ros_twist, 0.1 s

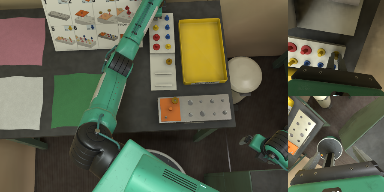R 398 -215 1094, 0 0 -100, 0 -100 0, 110. L 742 452 893, 0 -1 -100, 81 59 0, 12. Base. Camera 88 72 2221, 21 15 -97, 57 -82 0

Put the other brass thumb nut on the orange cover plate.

right_twist: {linear: {x: 0.000, y: 0.000, z: 0.000}, angular: {x: 0.00, y: 0.00, z: 0.00}}
right_gripper: {position: 0.110}
left_twist: {linear: {x: 0.003, y: 0.002, z: -0.006}, angular: {x: 0.00, y: 0.00, z: 0.00}}
left_gripper: {position: 0.000}
cmd_vel: {linear: {x: 0.000, y: 0.000}, angular: {z: 0.00}}
